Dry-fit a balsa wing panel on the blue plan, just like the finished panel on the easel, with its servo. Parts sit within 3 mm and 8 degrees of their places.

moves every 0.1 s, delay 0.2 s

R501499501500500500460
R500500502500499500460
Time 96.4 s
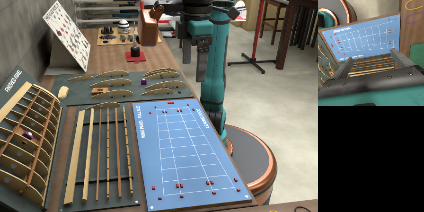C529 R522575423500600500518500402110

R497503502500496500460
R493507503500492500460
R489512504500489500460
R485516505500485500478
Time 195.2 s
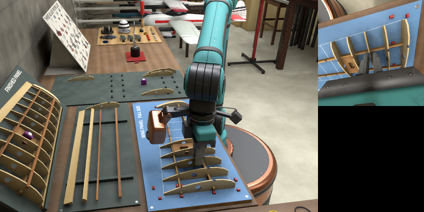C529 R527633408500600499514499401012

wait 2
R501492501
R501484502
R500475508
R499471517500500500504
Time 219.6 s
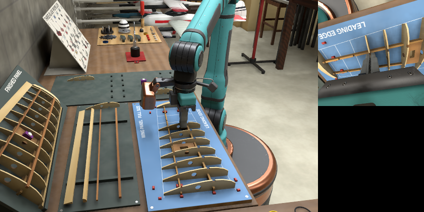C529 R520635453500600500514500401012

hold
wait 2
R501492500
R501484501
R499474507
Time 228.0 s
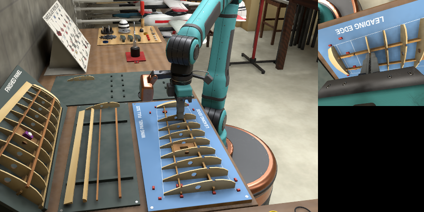C529 R518634464500600500513500401002

hold
hold
hold
R501500501500500500510
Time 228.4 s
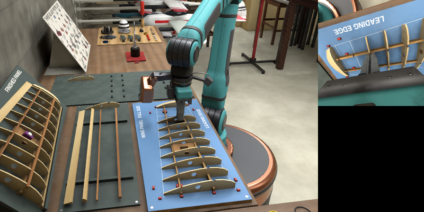C529 R518635464500600500513500401002

hold
hold
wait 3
R501492501
R500485501
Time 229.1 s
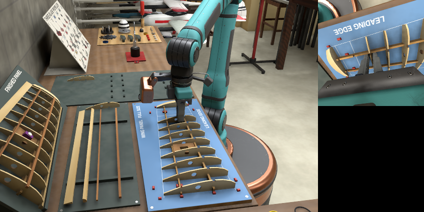C529 R519635464500600500513500401012

R497476502
R491472504500499500504
R479476509
R467484514500499500500
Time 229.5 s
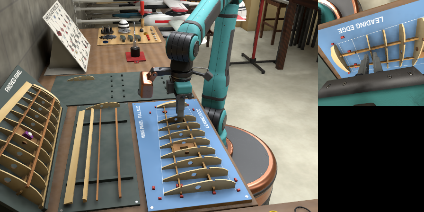C529 R517628465500600500514500401016

R456492518500499500500
R450497520500498501500
R446499522
R444499523500498501500
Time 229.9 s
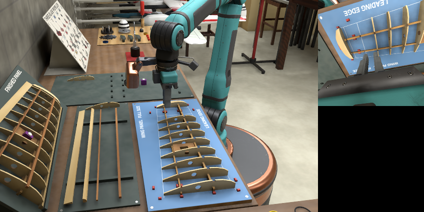C529 R502624471501600499515499401016

R442499523
R442500523501498501500
R442500524501498501500
R443499524501498501500
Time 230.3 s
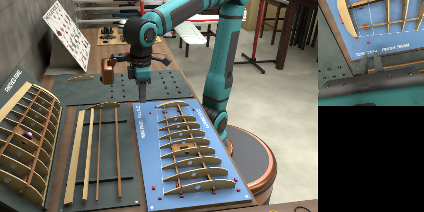C529 R479624480501600499518499402016

R445499523
R449500520501498501500
R458505517
R467509514
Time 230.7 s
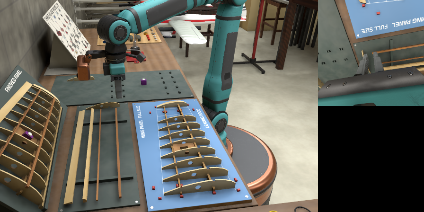C529 R461624487501600500520499402016

R480512509
R490511505
R497507502
hold
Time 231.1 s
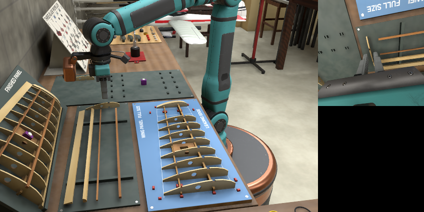C529 R451628490501600500521500402016

hold
hold
R501503501
R501508501
R501514500
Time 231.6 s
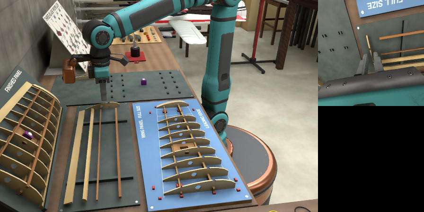C529 R451629490500600500521500402016

R501517500499499500500
R501515500
R501511501
R501505501
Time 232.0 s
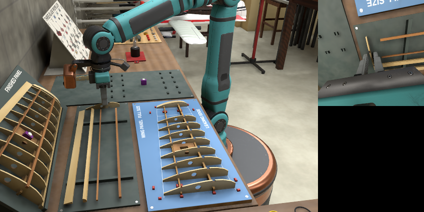C529 R451636490500600500521499402016

hold
R500499500500500501500
R501499500500500501484
hold
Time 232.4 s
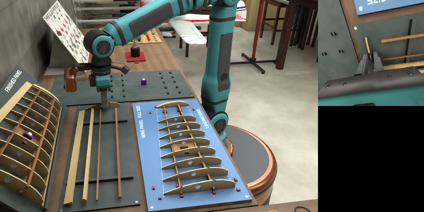C529 R451637490500600500521500402016

R501498501
hold
hold
hold
R501494501
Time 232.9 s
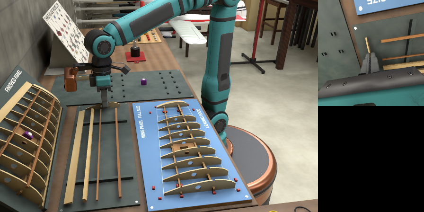C529 R451637490500600500521500402002

R501487501
R501477501
R502470500
R508466499
R517467497
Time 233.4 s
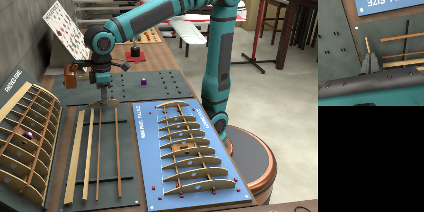C529 R451631490500600500521500402002

R530476494500501500500
R540487491
R550495489500502499500
R556498488500502499500
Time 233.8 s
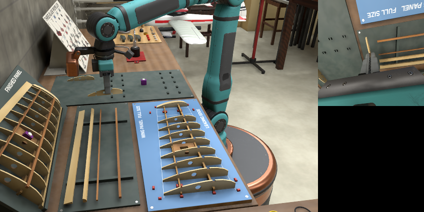C529 R458621489499600500521500402002

R559499488500502499500
R560499487500502500500
R560499487500502499500
R561499487500502499500
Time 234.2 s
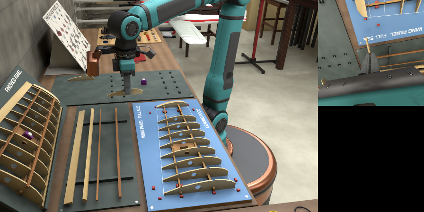C529 R479620484499600500518501402002

R560500488500502499500
R558500488
R552503489499502499500
R545507490
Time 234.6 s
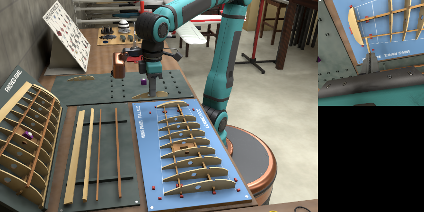C529 R501620479499600501516501401002

R532516493500501499500
R521523496
R510524498
R504517499
